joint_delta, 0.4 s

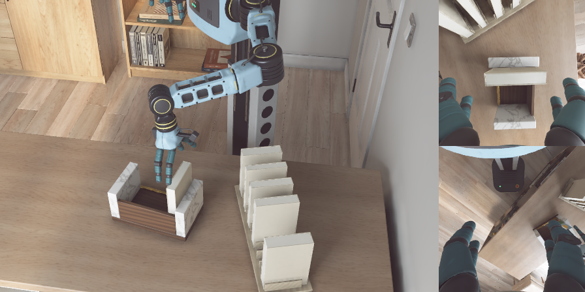R joints 123 10 -78 102 126 -98 8, 283 45 506, 0 0 -100, 0 100 0, 112, tips 19 -66 131, 19 66 131, -19 66 131, -19 -66 131. L joints 87 66 -97 87 -97 87 56, 482 431 231, -8 14 -99, 82 57 2, 112, tips 18 83 121, 19 -89 117, -19 -75 125, -19 74 126. Torso joints 805. Base. Camera 1015 1473 1299, -42 -64 -65, -84 55 0

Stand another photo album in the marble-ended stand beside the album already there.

R500500500500500500500500 L501687509718486493357500t500494504i500512507m500498499r500502499 B500500500
